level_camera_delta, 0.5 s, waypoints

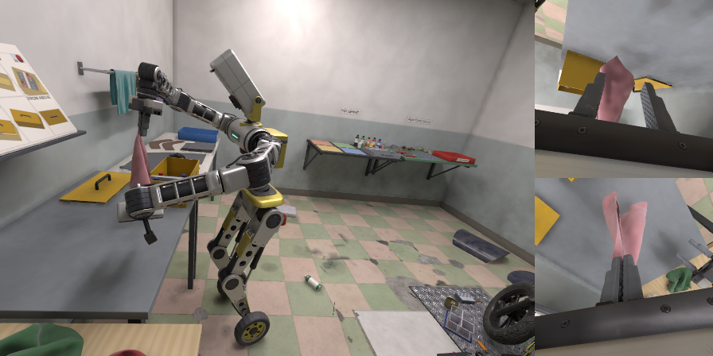R -429 217 889, -9 98 -17, 92 2 -39, 2. L -339 432 671, -34 64 68, -90 -1 -45, 46. Base. Camera 1400, 5 35 94, 99 -13 0

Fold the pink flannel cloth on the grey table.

R501499500496539494503 L501500505500498499500 B500500500
